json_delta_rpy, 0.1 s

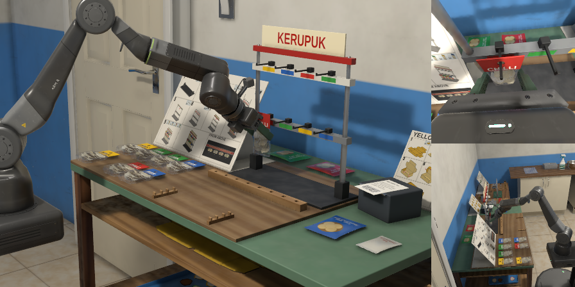R 703 -334 146, 77 -1 -64, -1 -100 0, 63. Base. Camera -591 -1712 617, 61 75 -26, 78 -63 1

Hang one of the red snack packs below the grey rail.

{"arm": {"position": {"x": 0.1, "y": 0.0, "z": -1.1}, "grip": 0.53}}
